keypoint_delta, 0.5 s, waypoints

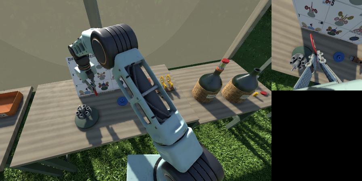R -280 600 511, -4 100 1, 68 2 73, 5. Base. Camera 771, 0 77 63, 100 0 0

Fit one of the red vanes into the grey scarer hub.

R416484426502499502490499500
